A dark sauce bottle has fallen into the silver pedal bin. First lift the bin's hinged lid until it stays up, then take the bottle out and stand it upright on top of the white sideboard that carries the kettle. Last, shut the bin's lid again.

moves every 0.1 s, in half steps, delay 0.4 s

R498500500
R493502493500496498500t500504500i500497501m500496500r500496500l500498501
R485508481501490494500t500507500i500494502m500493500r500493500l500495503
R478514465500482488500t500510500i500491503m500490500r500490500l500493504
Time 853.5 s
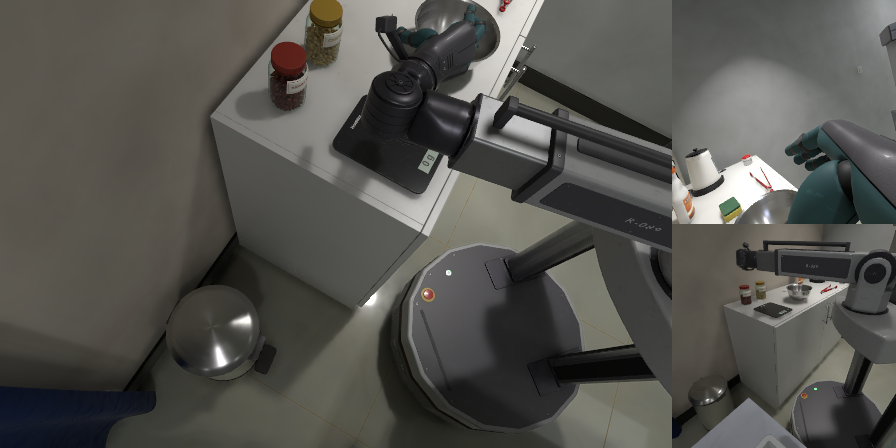C567 R555622389498544590594469517093t515490622i521603619m504605623r487605619l472601598e556612331

R471518452501476484500t500511500i500490503m500489500r500489500l500494503
R464522444501472482500t500511500i500489502m500489500r500489500l501493503
R460524441501470482500t500506500i500499500m500499500r500495500
R461524439502468480500t501514500i500494501m500497500r500496500l500495502
R461524439500468480500t500498500r500500499l499500500
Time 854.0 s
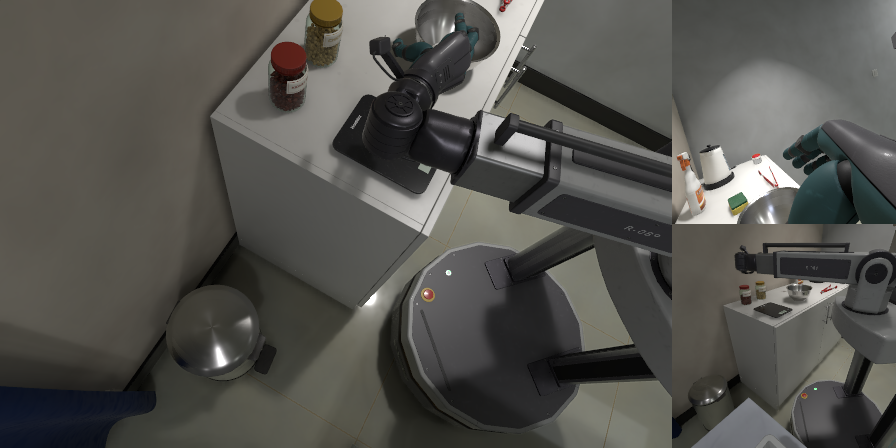C567 R551625382490544589588462528080t515500622i521595622m504595623r488595620l472595602e557616323

R460524441500468480500t500499500i500494501m500495500r500496500l500498501
R460524441500468480500t499498500i500497500m500495500l500497501
R461524439500468480500
R459522439502466480500t500506500i500499500r500499500
R458524441502466480500t502526496i499488500m500492499
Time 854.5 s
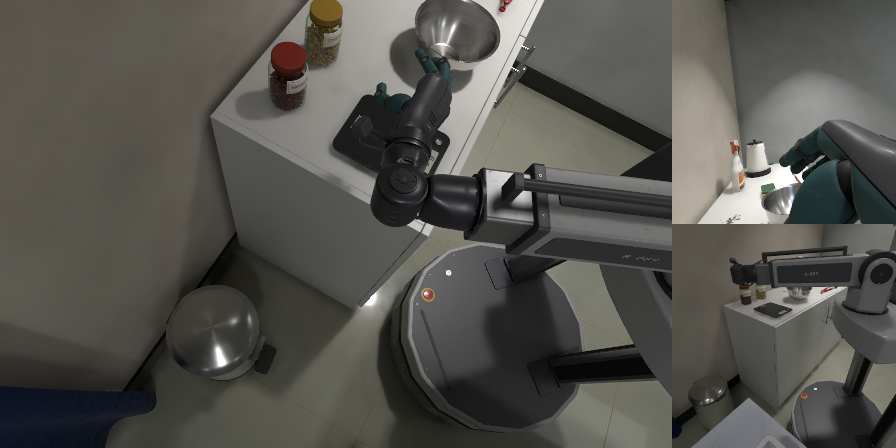C567 R539632365473546584567446551064t515508622i521586623m504589623r488588619l472590604e562623307

R460524441500468480500t500499500i500501500m500499500
R460522441499468482500t500503499i500498500m500498500
R458522441499468482500t499487501i500507500m500504501
R458524443500468480500m500502500
R458524443500466480500m500502500
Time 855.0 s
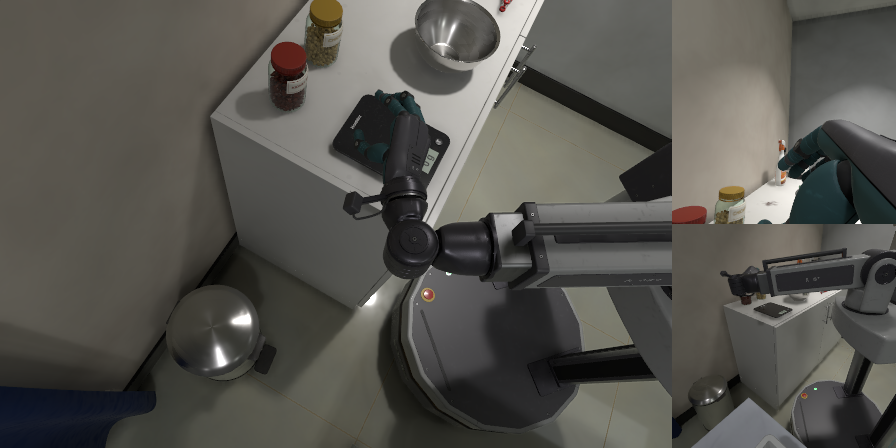C567 R529638350459551576540436565044t516521621i521579623m504582623r488585620l472587605e566628297

R458524441502466480500
R460524443502468480500
R458524443500468480500
R458526443500468480500
R458526443500466480500
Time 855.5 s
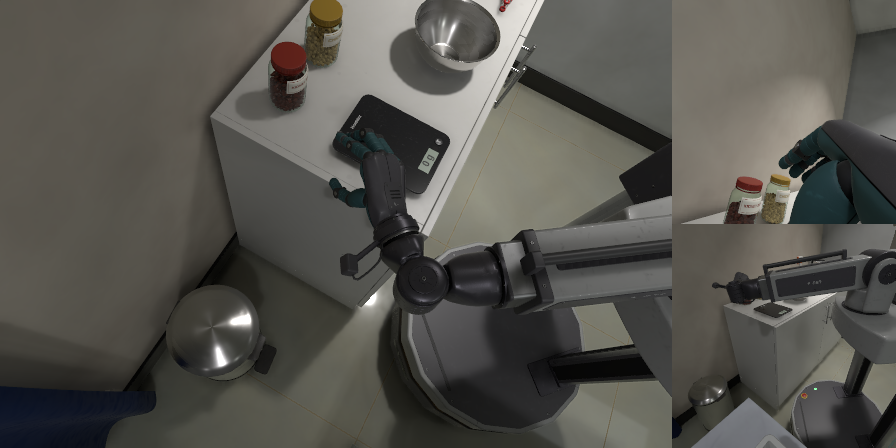C567 R517645331448560561502430571059t515511622i521585623m504585623r488586620l472587605e570631286

R460526445500466480500
R460528445499468482500
R458530445499468482500
R458530445500468480500
R458530445500468480500
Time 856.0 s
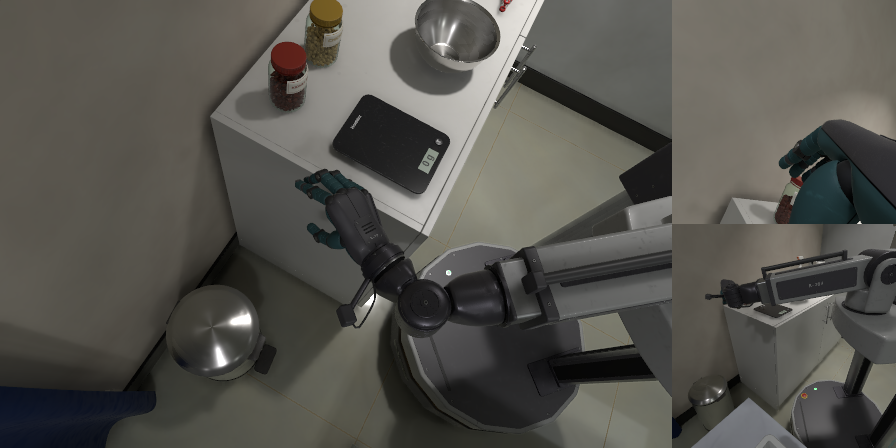C567 R507652316445569546471432567059t515510622i521585623m504585623r488586620l472587605e570632282

R457532447500466480500
R459532447500466480500
R461532450500470480500
R462530454499472482500
R466524463499476485500
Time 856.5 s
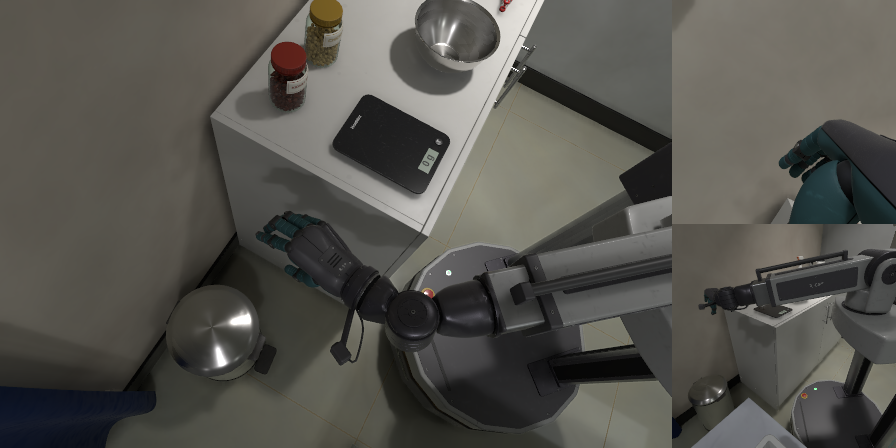C567 R496660299447579531440439552059t515510622i521585623m504585623r488586620l472587605e566633278

R477518473498482489500
R487510485499490494500
R493504497
hold
hold
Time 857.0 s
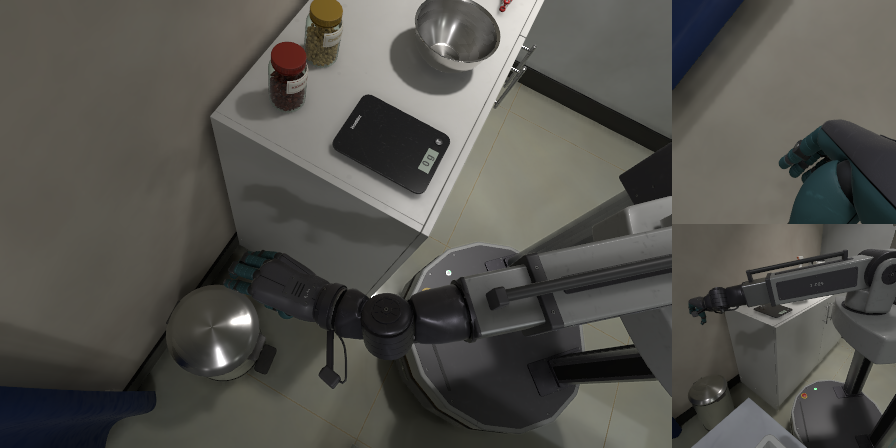C567 R487668286454587519420451534059t515510622i521585623m504585623r488586620l472587605e558634277

hold
R500500500
hold
R498504500
R498510502e500510502
R500518502e500516502
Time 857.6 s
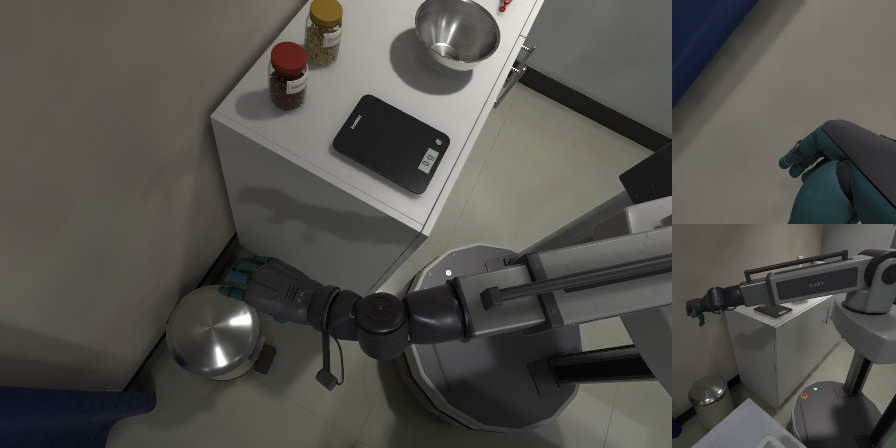C567 R486669285455588517418452531059t515510622i521585623m504585623r488586620l472587605e557634277

R500524502e501524504
R498528500e500530500
R498534500e498534500
R498540500e500540502
R498546500e500544502
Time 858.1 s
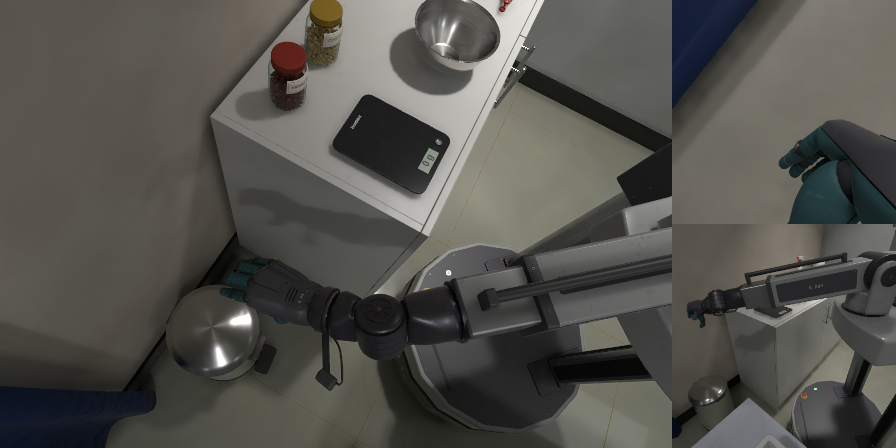C567 R486673285455588517418452531059t515510622i521585623m504585623r488586620l472587605e557637277

R500548500e500544502
R500542502e500540502
R498538502e499538504
R498532500e500532502
R500530500e500530502
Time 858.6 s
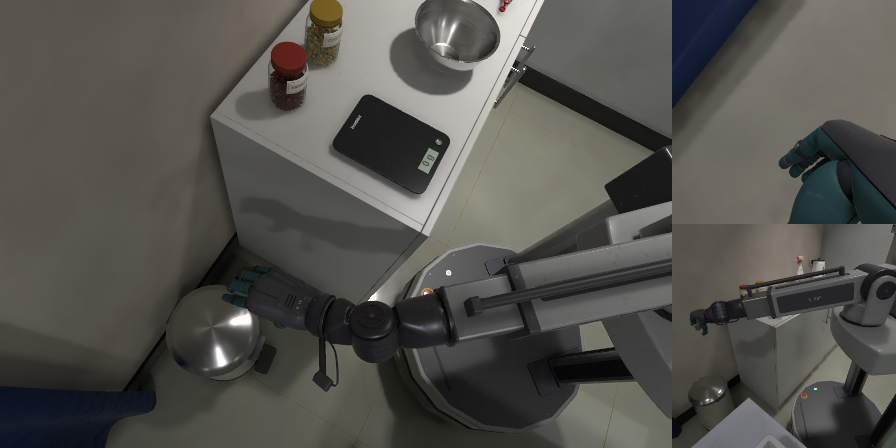C567 R486683284455588517418452531059t515510622i521585623m504585623r488586620l472587605e556646277

R500536500e500536500
R498542500e500542502
R498538500e500538502
R500538502e500536502
R500536502e499534504
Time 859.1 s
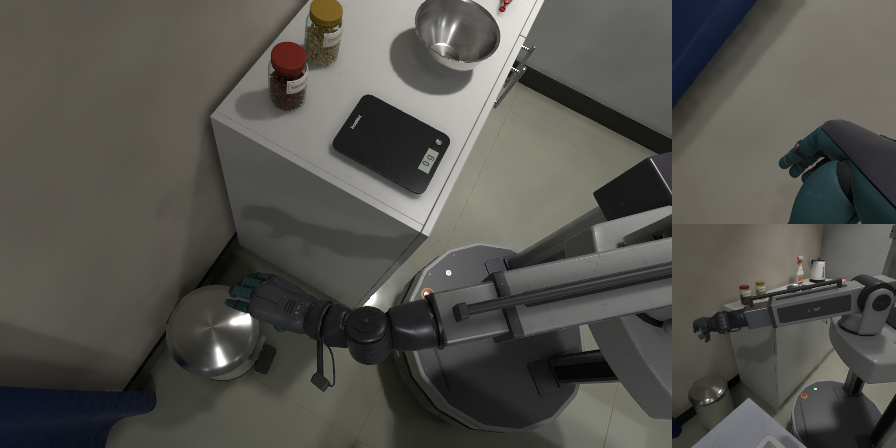C567 R486694285455588517418452531059t515510622i521585623m504585623r488586620l472587605e557658277

R498532500e500532502
R498528500e500530500
R500536500e500536502
R500544500e500542502
R498540500e498538502
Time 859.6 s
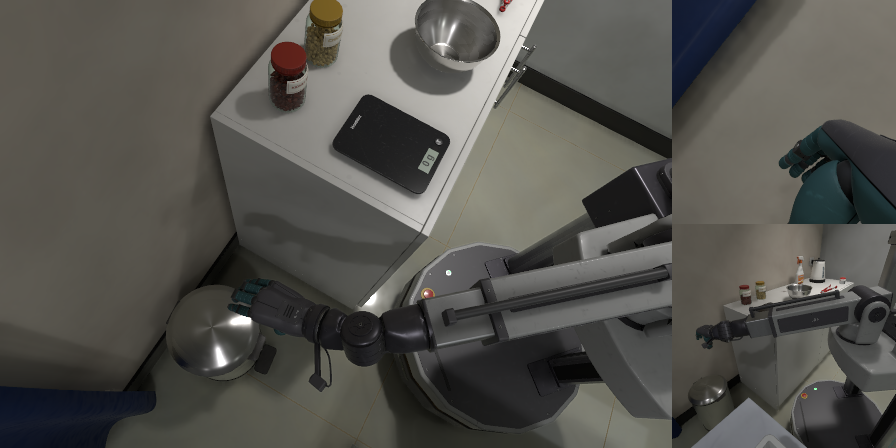C567 R486704285455588517418452531059t515510622i521585623m504585623r488586620l472587605e557667277

R498532500e498532500
R500538502e500538502
R500544502e500544502
R498548500e500546502
R498530500e500530502
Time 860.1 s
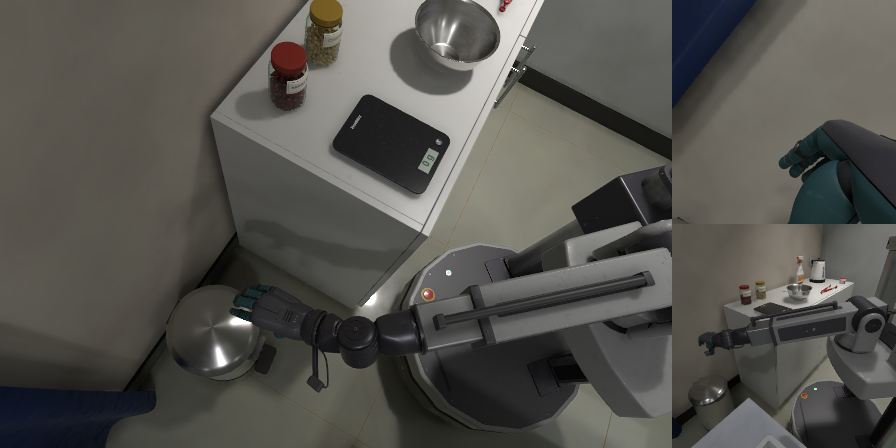C567 R486714284455588517418452531059t515510622i521585623m504585623r488586620l472587605e557679277

R500526500e500526502
R500538500e500538500
R498546500e500546502
R498544502e499542504
R500526502e500526502
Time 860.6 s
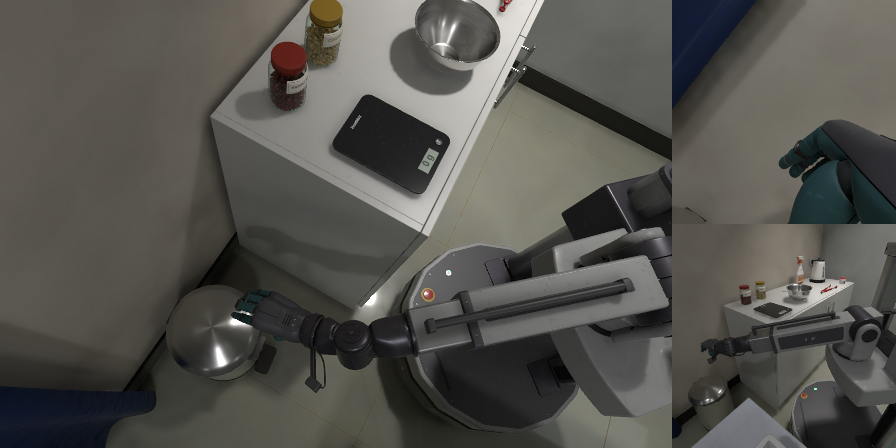C567 R486725285455588517418452531059t515510622i521585623m504585623r488586620l472587605e557689277

R500528500e500528502
R500540500e500540500
R498544500e500542502
R498528500e500526502
R500508500e500508502
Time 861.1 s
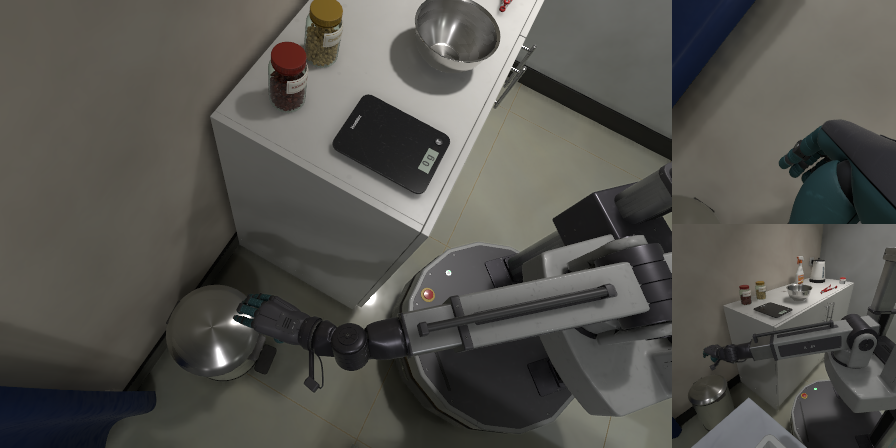C567 R486735285455588517418452531059t515510622i521585623m504585623r488586620l472587605e557699277

R500520500e500522500
R500536500e500536502
R498540500e499540504
R498536502e499536504
R500534502e499532504
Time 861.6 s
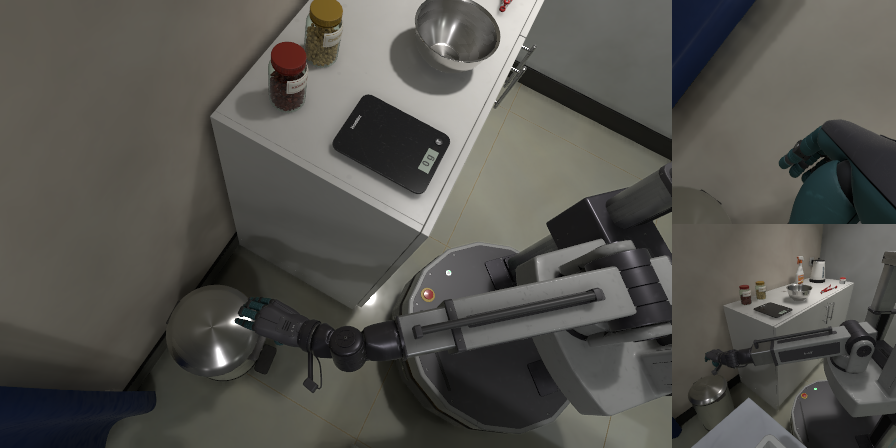C567 R486742285455588517418452531059t515510622i521585623m504585623r488586620l472587605e557706277

R500528500e500528500
R500534500e500534500
R500540500e500540500
R498544500e498544500
R498546500e498544502
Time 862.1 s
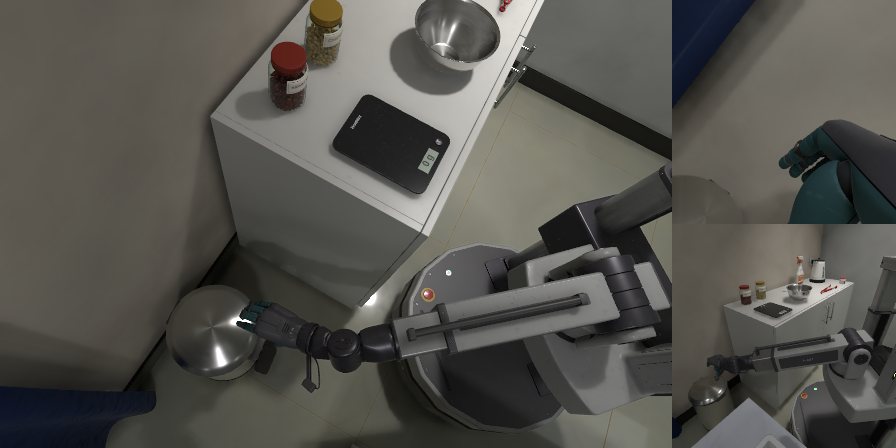C567 R486752285455588517418452531059t515510622i521585623m504585623r488586620l472587605e557716277

R500540500e500538502
R500534500e500534502
R500530500e500530502
R498524500e500526502
R498518502e499520504
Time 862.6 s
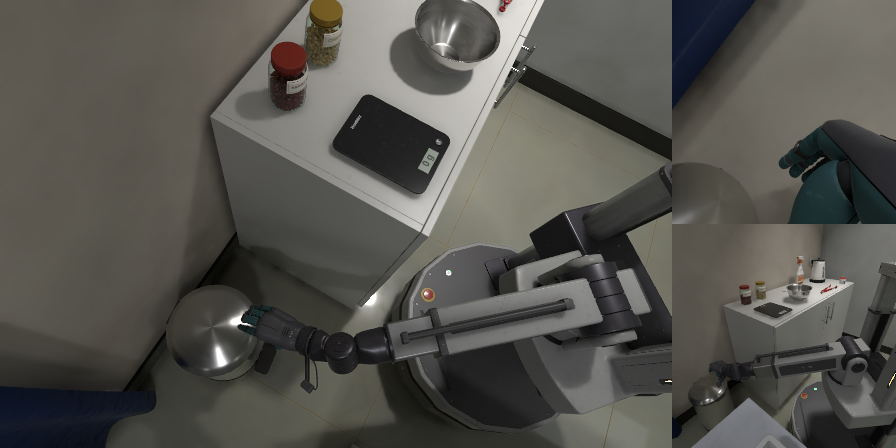C567 R486763285455588517418452531059t515510622i521585623m504585623r488586620l472587605e557727277

R500514502
R500506500
hold
hold
Re500502502
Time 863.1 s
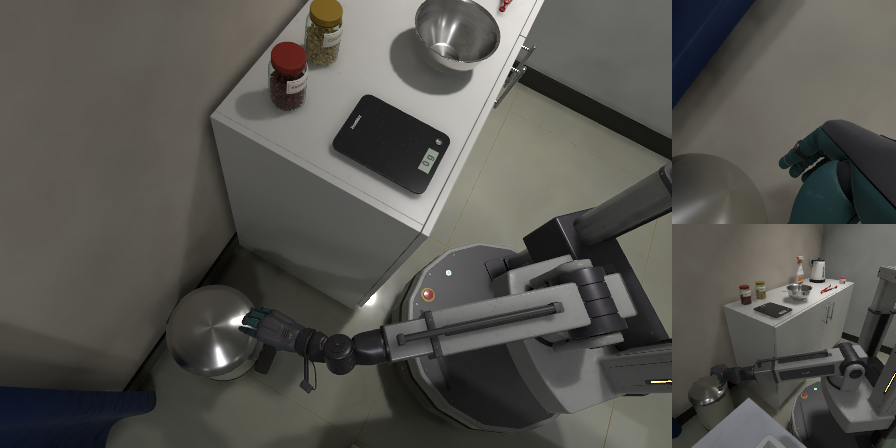C567 R486769285455588517418452531059t515510622i521585623m504585623r488586620l472587605e557733277

R500510500e500510502
R500524500e500524502
R498540500e497538504
R498550502e498548502
R500554502e500552502
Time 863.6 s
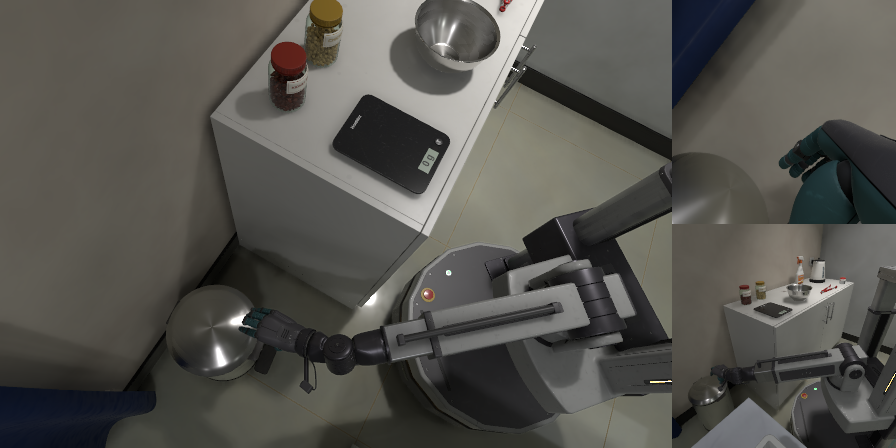C567 R486770285455588517418452531059t515510622i521585623m504585623r488586620l472587605e557734277

R500550500e500548502
R500542500e500540502
R500534500e500534500
R500520500e500522502
hold
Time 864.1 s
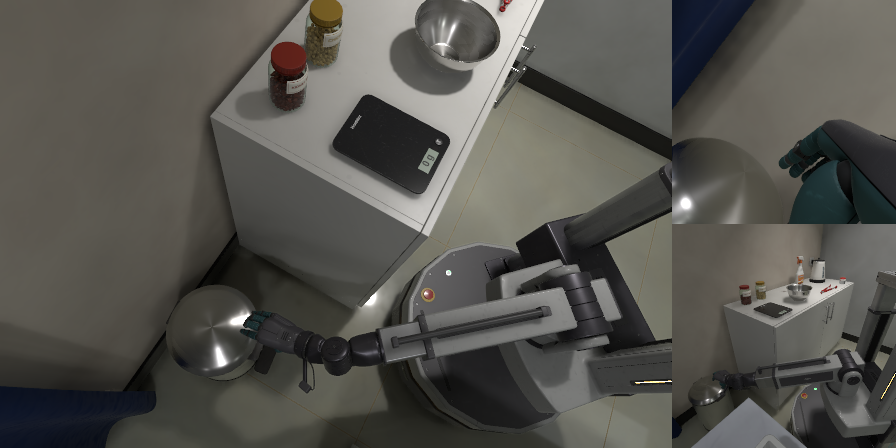C567 R486782285455588517418452531059t515510622i521585623m504585623r488586620l472587605e557745277

hold
hold
hold
hold
R500512498501500504500
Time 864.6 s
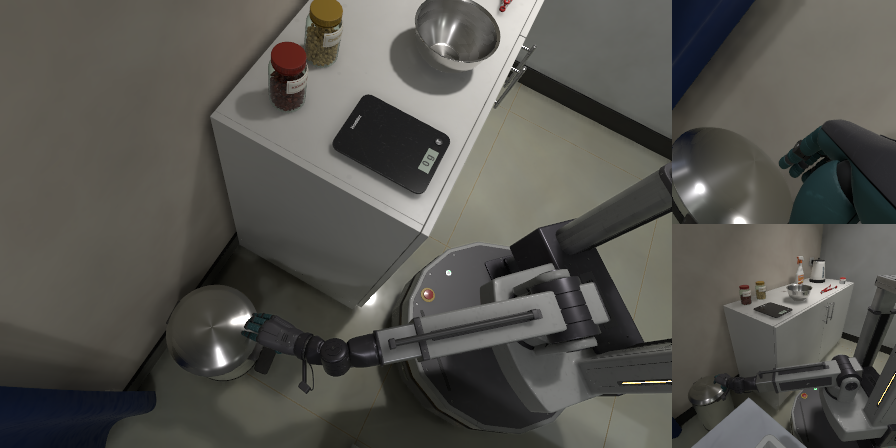C567 R486787285455588517418452531059t515510622i521585623m504585623r488586620l472587605e557752277

R501524496504500509500
R501532494506500511500
R502536492505500515500
R502538490507502518500
R502540488507502516500
R502542490507500518500
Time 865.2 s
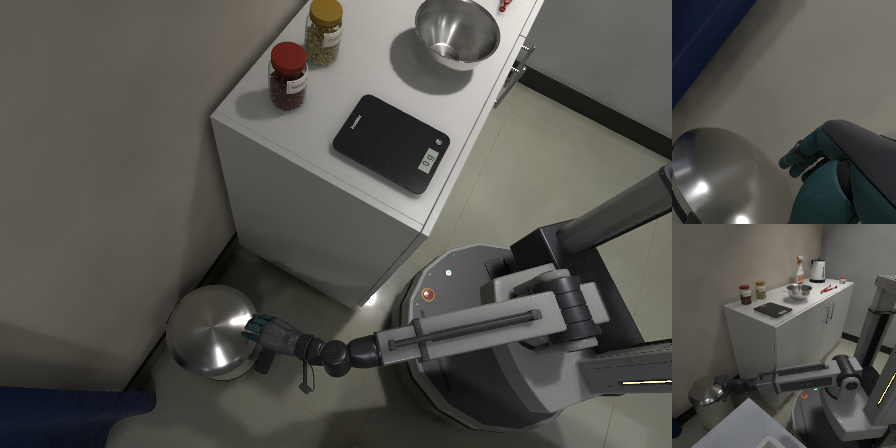C567 R486791284451585519420448530059t515510622i521585623m504585623r488586620l472587605e558758275

R502544492506500520500
R493542495507502518500
R482536499507502516500
R477524504506500511500
R476514508503500507500
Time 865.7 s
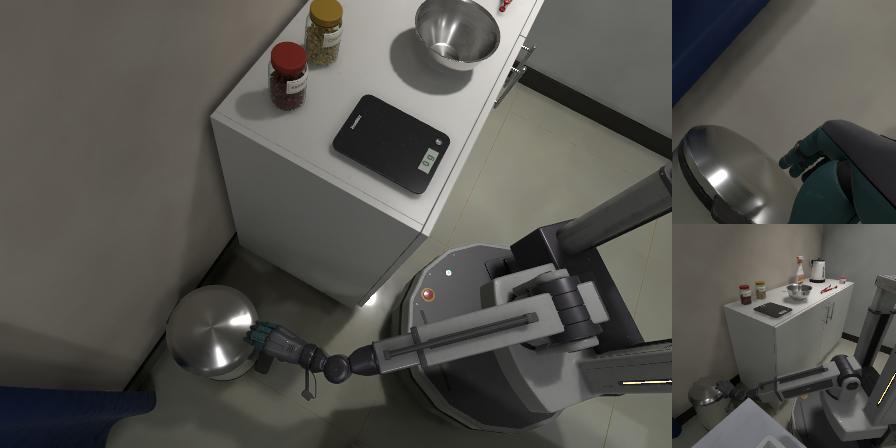C567 R487800282440576524429435528059t515510622i521585623m504585623r488586620l472587605e560771272

R484506507
hold
hold
hold
R498478502498500498500
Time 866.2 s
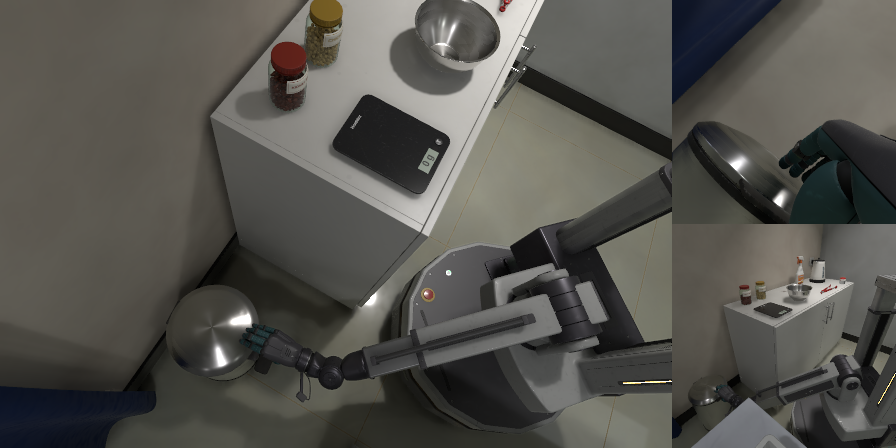C567 R482808282430566528439425524059t515510622i521585623m504585623r488586620l472587605e556784271

R495456503497500493500
R489434506494502489500
R480418508493504484500
R471406513493504482500
R465400514493502484500
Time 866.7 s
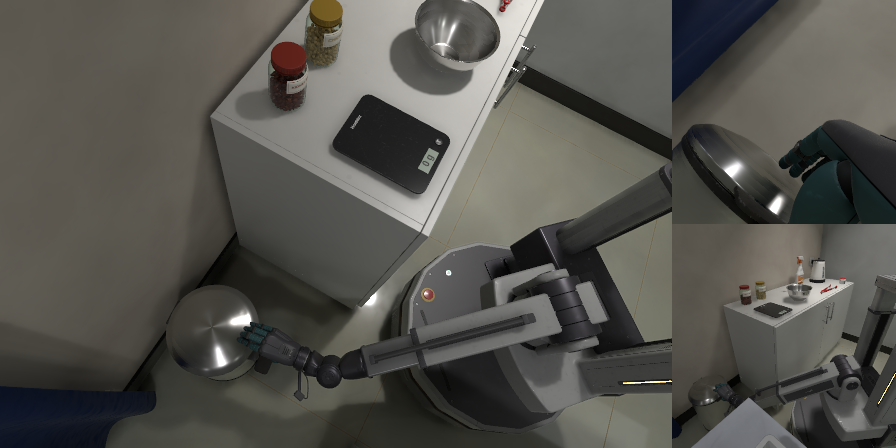C567 R481804283431567528438426525060t515510622i521585623m504585623r488586620l472587605e556782272

R458400516494502489500t500501500
R454406518t500502500
R447410520
R441414523502502502500
R434420526503502507500t500503499
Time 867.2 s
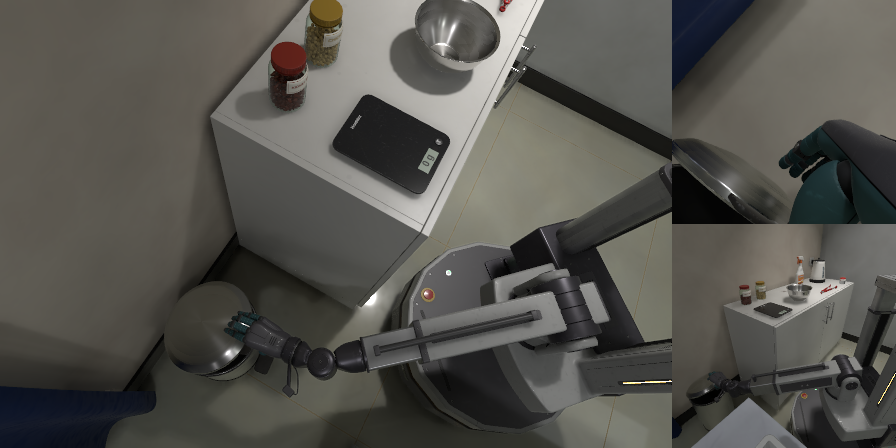C567 R474780285443578525429437531061t515509622i521585623m504585623r488586620l472587605e550757273

R430428527504502509500
R425436528506500513500
R421440530507500516500t501502500
R416450533507500518500
R414458532509500518500
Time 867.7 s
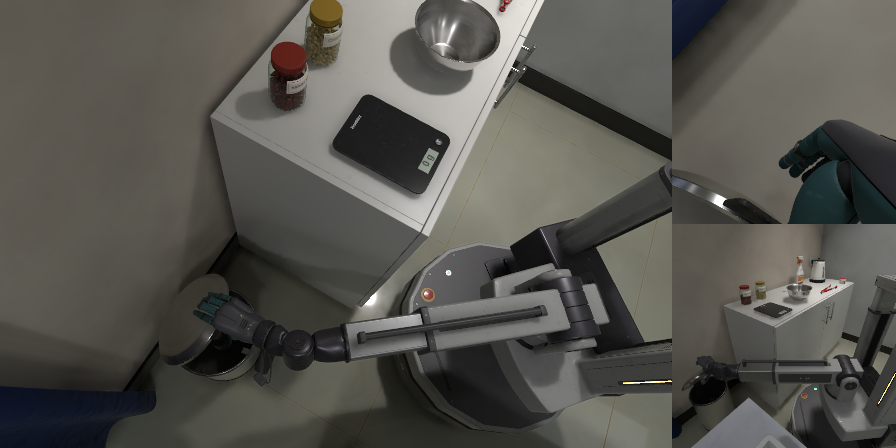C567 R458756292442577526430436532060t515509622i521585623m504585623r488586620l472587605e535736277

R423470530509500516500
R432480526507500516500
R446488518506498513500
R460494515504498511500t500501500
R480498508
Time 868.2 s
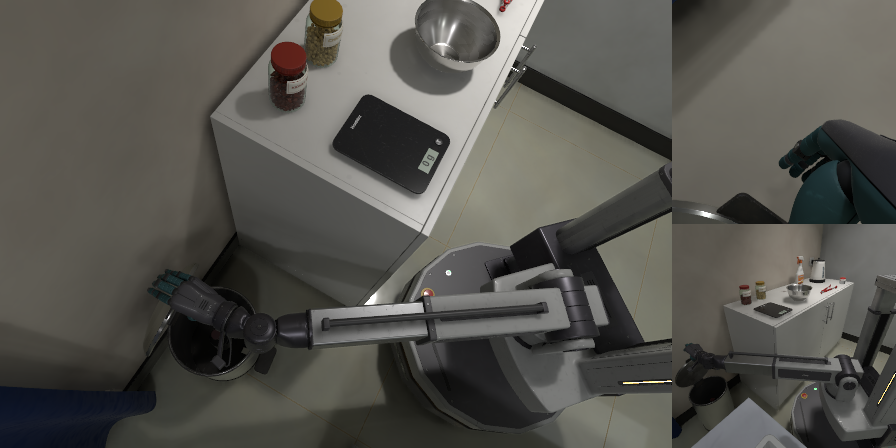C567 R435742300432567531439425527059t515511622i521585623m504585623r488586620l472587605e515729283

R493500503t500499500
hold
hold
R513496496497502495500t500501500i500502500m500498500r500499500l500499500
R526492491492502490500t500504500i500499500m500495500r500495500l500496501
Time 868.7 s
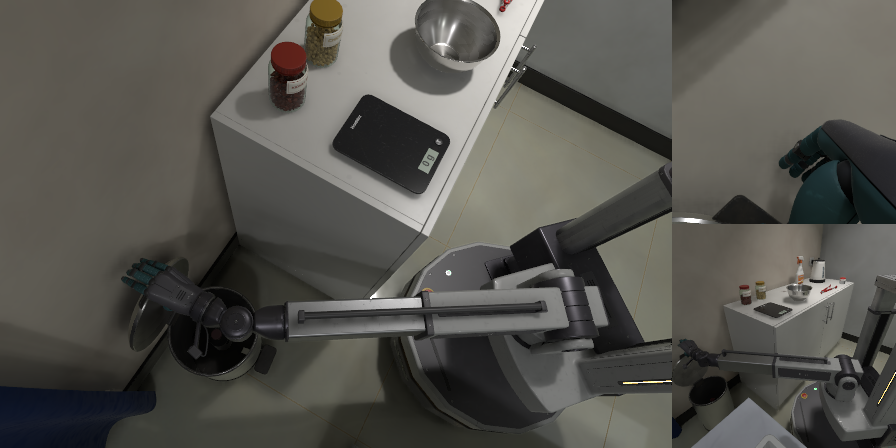C567 R424739304426559533446419524059t515511622i521585623m504585623r488586620l472587605e502731287

R542486484487504483500l500497501
R553484480484504479500l500499500
R559490479479504473500i500498500l500499500
R561500479477504471500l500498500
R553522480475504469500i500498500l500501500
R540546483475506469500
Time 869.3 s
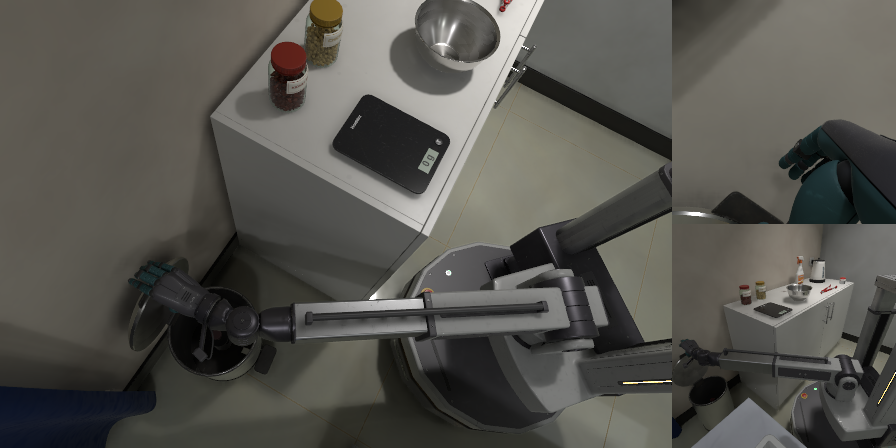C567 R430738302431566531441425530054t516513622i521585623m504581623r488582620l472584606e507726285

R524570490477506469500i500498500
R513590496477506469500l500498501
R506600501477504471500
R504606501477504471500
R504606501477506471500
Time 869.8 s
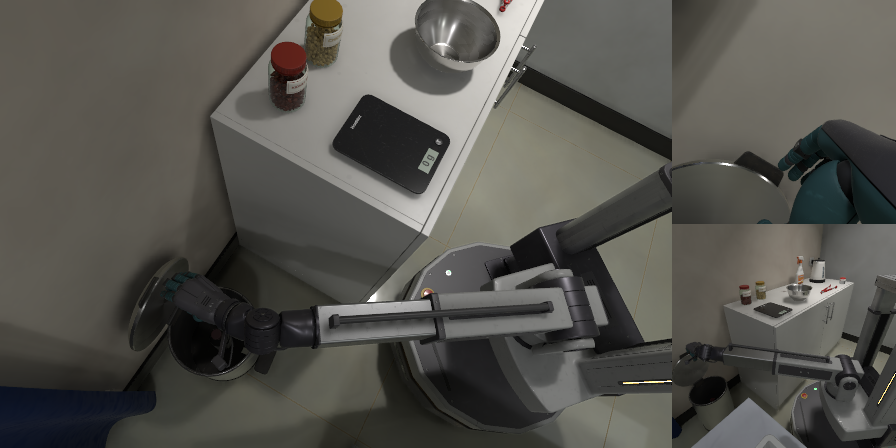C567 R446744296455588515425454547051t516515622i521582623m504580623r488581620l472585606e515716282

R502608502477506471500t500506500i500501500m500498500
R502608502481504474500t499500500i500503500m500500499
R502606502482502476500i500499500m500501500
R502608500485502481500i500499500m500501500
R502608500490502488500t500499500
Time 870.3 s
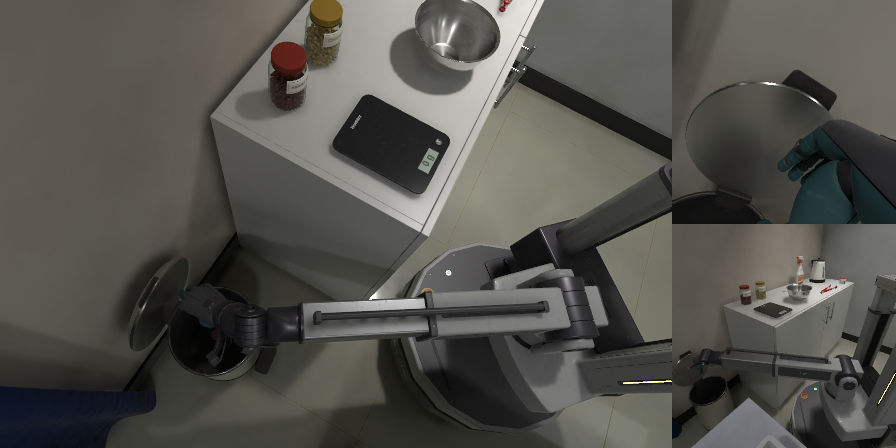C567 R449770295479598499419484557050t516515622i521581623m504580623r488581620l472582606e509727286

R502608502495502493500
R500606502497502495500
R500602500
R498592500
R500570500
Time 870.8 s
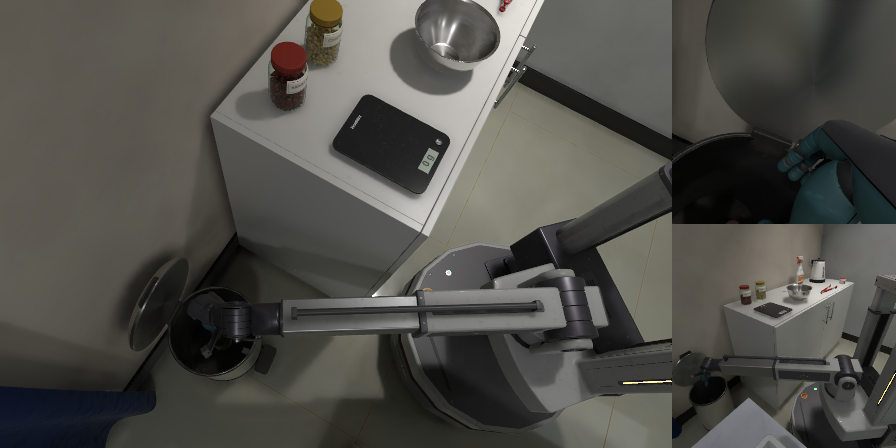C567 R450804295499599483420509560050t515515622i521581623m504580623r488581620l472582606e500752292

R500548500
R500524500t500502500i500503500m500499500
Rt501512498i500497500m500496499
Rt502522495i500492500m500494499
Rt502523494i500489500m500493499
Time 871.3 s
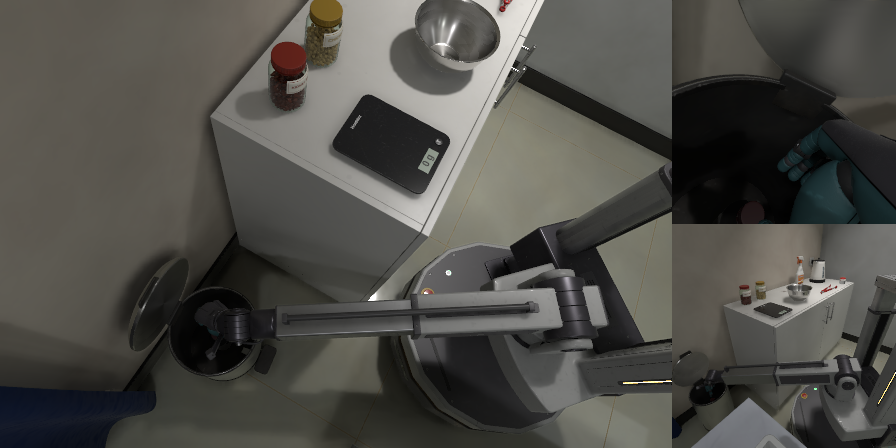C567 R450828295500598483421511560050t515515622i521581623m504580623r488581620l472582606e499771292

Rt499490502i500501500m500503501
hold
hold
hold
R503512496t500497500i500502500m500502500r500501500l500501500
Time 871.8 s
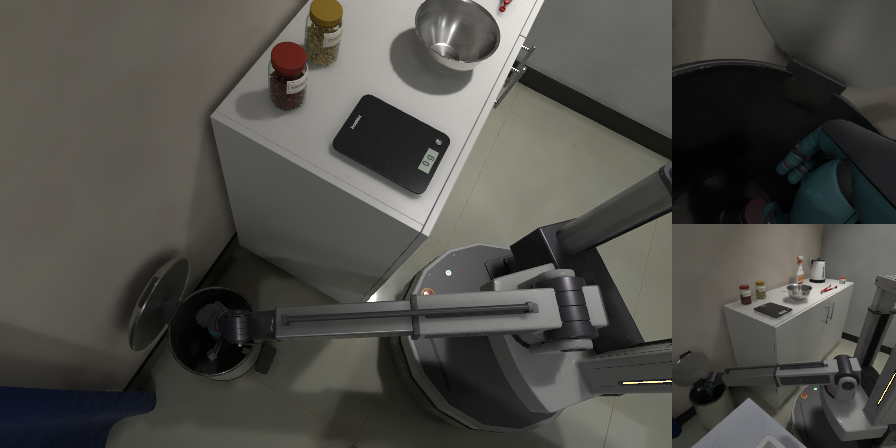C567 R450830295500598483421511560026t517533618i521575623m504575622r488581620l472582606e499772292

R506526491500498502500t500497500i500503500m500503500r500502500l500502499
R506530491
R505526493
R503516494r500501500
hold
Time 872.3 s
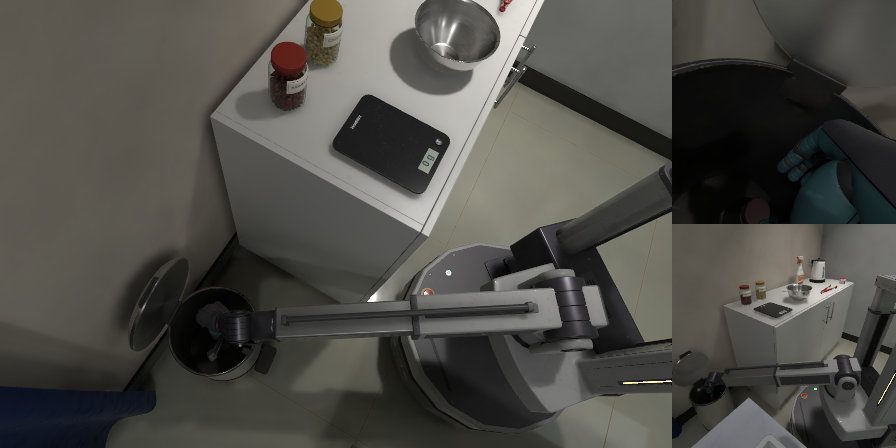C567 R451831295500598483421511560049t515515622i521580623m504580623r488581620l472582606e499773292

R500500500
hold
R500502502t500502500i500503500m500498500r500498500l500498500
R500510500t500505500i500500499m500495500r500495500l501496501
R500520500
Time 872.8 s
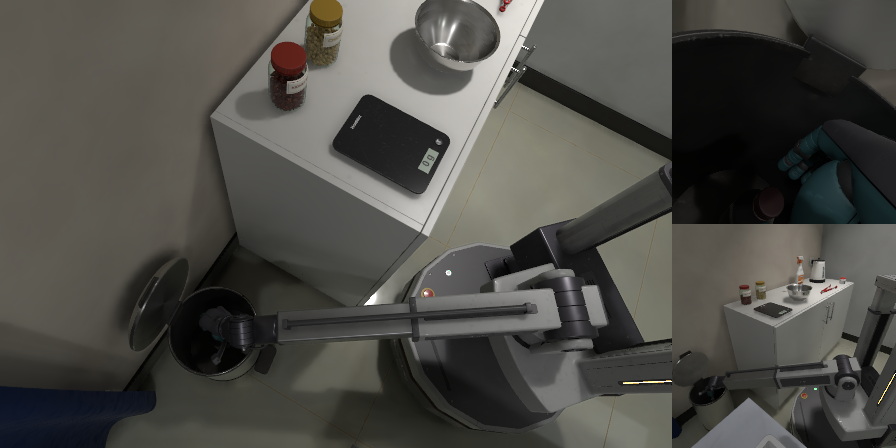C567 R452836293500598482420510560054t515513622i521582623m504582623r488583620l472584606e500777291

R500526500i500495500l500499500
R500528500l500499500
R500526500t501500499m500499499
R500520500t501512497i500492500m500495499
R500512500t500499500i501500500m500501500
Rt500498501i500501500
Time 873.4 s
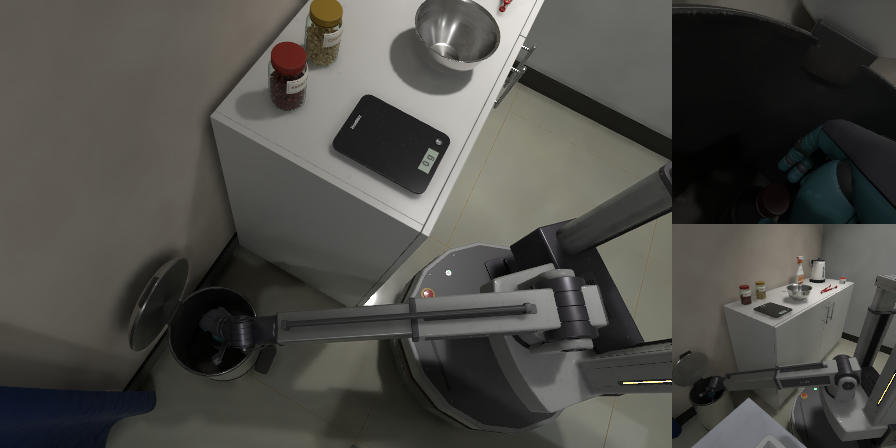C567 R452841293500598482420510560047t515517622i521581623m504578623r488578620l472581607e500781291

Rt500495501i500501499m500502500r500499500l500498501
Rt500497500i500500499m500501500r500500499l500499500
Rt500502500i500503500m500498500r500498500l500490501
Rt500505500i500500501m500495500r500495500l500489501
Rt500509500i500496500m500492500r500492500l500488501
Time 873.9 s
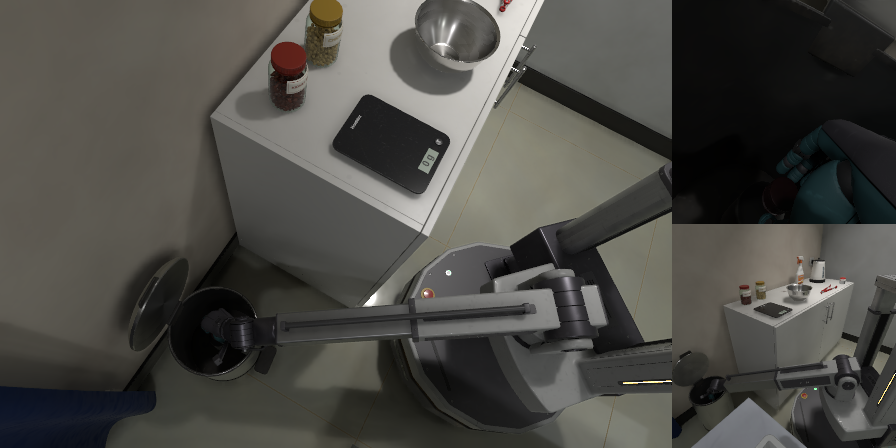C567 R452845293500598482420510560044t515519622i521578623m504578623r488578620l473580607e500785291

Rt500511500i500491500m500490500r500490500l500495500
Rt500511500i500495499m500489500r500489500
Rt500502500i500495500m500495500r500496500
Rt500497500i500493500m500501500r500495500l500497500
Ri500490500
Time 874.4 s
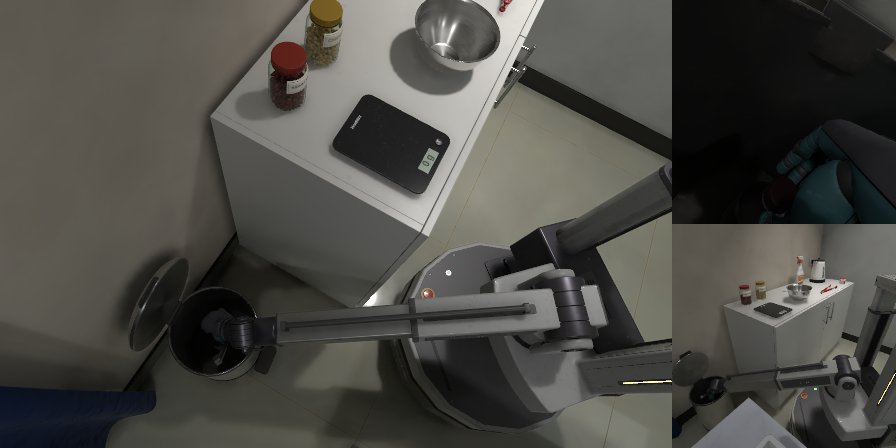C567 R452845293500598482420510560031t515526622i521575623m504570623r488570619l472567608e500785291

Rt501511497i500498499m500495498r500499500l500499500
Rt502526491i500493498m500490497
Rt503528490i500492497r500501500
Rt503527489i499487496m501489497
Rt502526489i499485496m501487496
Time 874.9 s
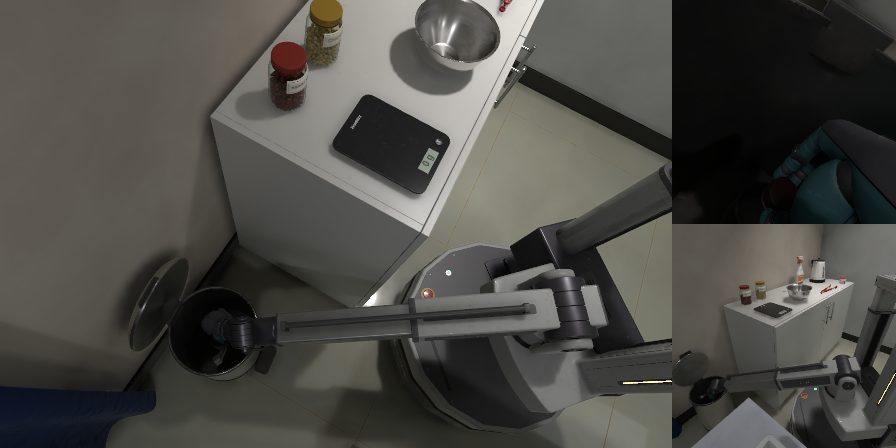C567 R452845293500598482420510560026t515525622i521566623m504568623r488563619l472564608e500785291

hold
hold
Ri499486496
R500494500e498492500
R500482500e500482498
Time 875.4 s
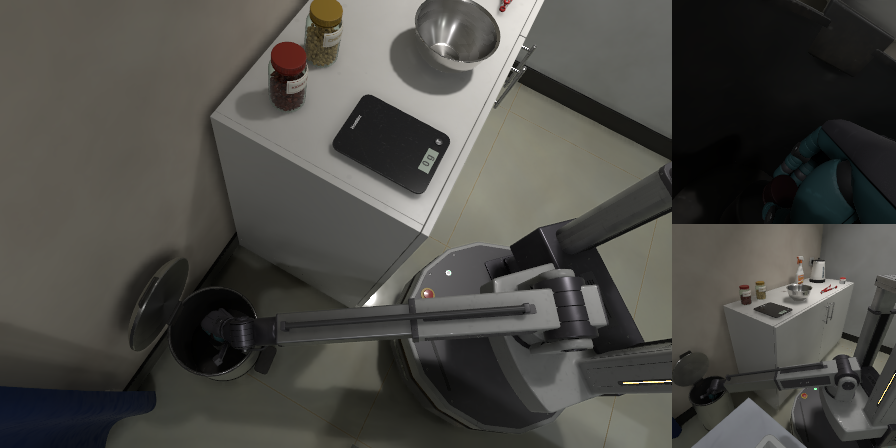C567 R452845293500598483420510560022t516530622i521568623m503567623r488564619l472565608e500785290

R500464500t502528488i500485496m501487495e500464500
R500448502500500500500t502531485i500482495m501485494e500450498
R500438502t503534483i500480494m501484494e498440500
R500446500t503535481i499479493m501483493e500448498
R500454500e500456498
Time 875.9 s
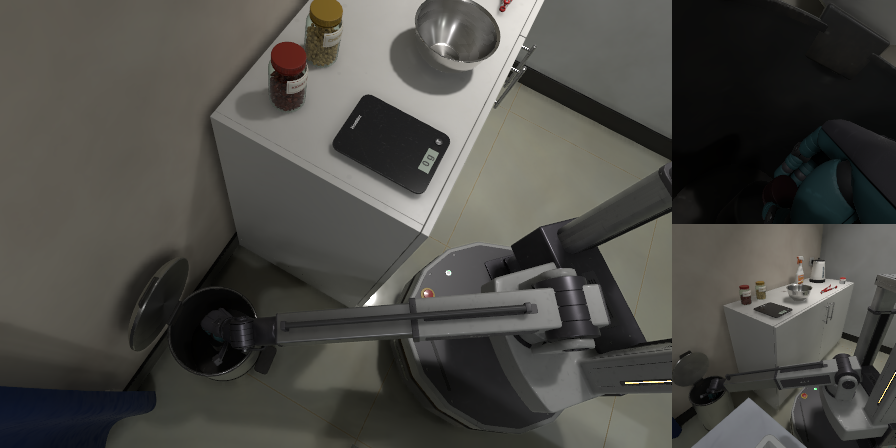C567 R452841293500598483420510560022t516531622i521568622m503568624r488564619l472565608e500781290

R498456500e498456498
R498452502e498454500
R500456500e500458498
R500464500e500464500
R500462500e500462498
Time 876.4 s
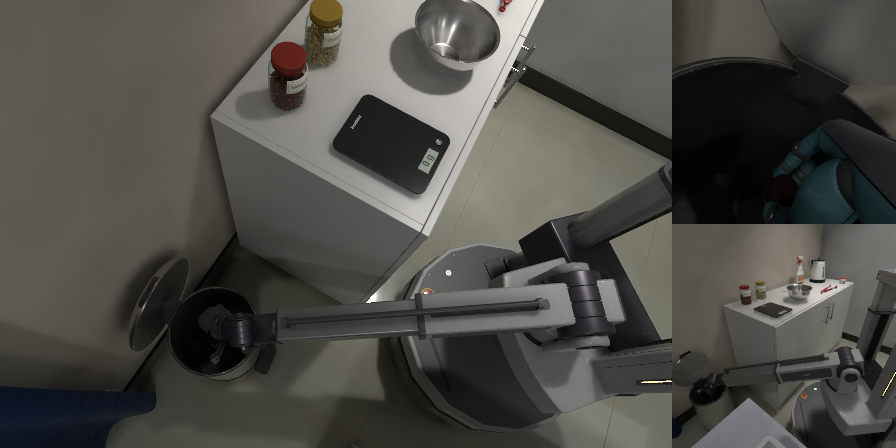C567 R452829293500599483420510560021t516532621i522568622m503568624r488564619l472565608e500770290

R500464502t503534482m502482492e500464500
R500476500
R500490500
hold
hold
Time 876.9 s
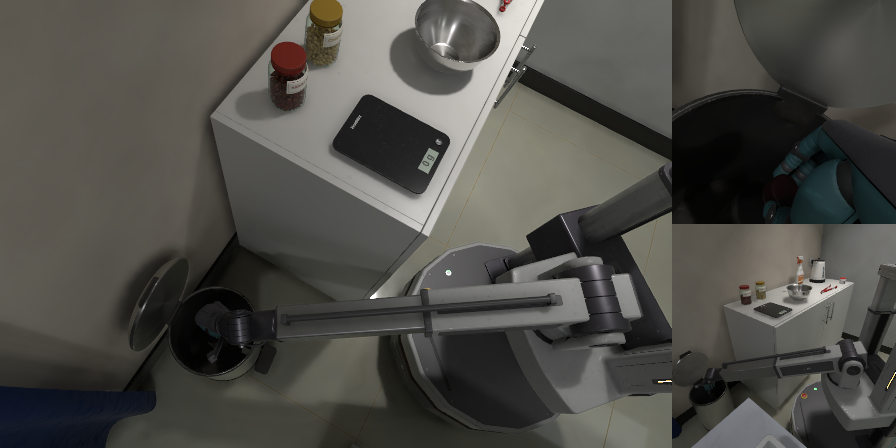C567 R452819293500599483420510560021t516532621i522568622m503568624r488564619l472565608e500760290

hold
hold
R502474500
R502450500
R500424500500502500500
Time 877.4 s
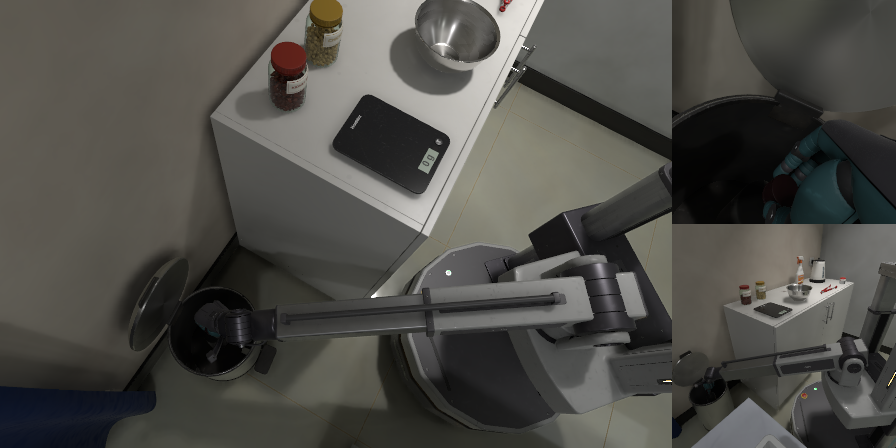C567 R452817293500598483420510560021t516532621i522568622m503568624r488564619l472565608e500757290

R500408500500504500500
R500396500500506500500
R502390500500506500500
R500388500500504500500t502534483m502481492
R500390502500504500500
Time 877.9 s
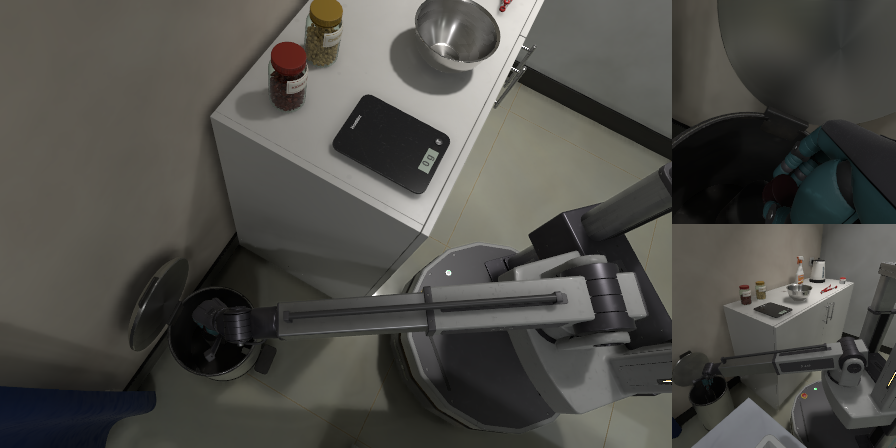C567 R452806293500599483421510561021t516532621i522568622m503568624r488564619l472565608e500749290

R503390505500504500500
R505390507500504500500
R508390512500504500500
R511392516500504500500
R514394523500506500500
